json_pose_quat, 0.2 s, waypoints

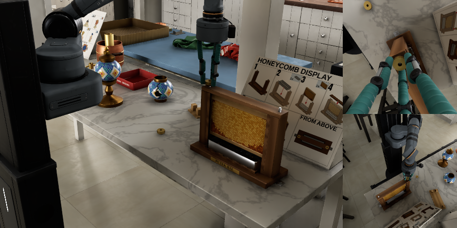R 493 -181 992, 0 0 -100, 95 30 0, 29. Base. Camera -420 -992 1424, 61 67 -42, 74 -67 1
{"arm": {"position": [0.493, -0.181, 0.992], "rotation": [0.002, 0.592, 0.806, 0.001], "gripper": 0.029}, "base": [0.000, 0.000, 0.000]}

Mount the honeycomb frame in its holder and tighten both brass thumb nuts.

{"arm": {"rotation": [0.002, 0.767, 0.642, 0.000], "gripper": 0.018}}
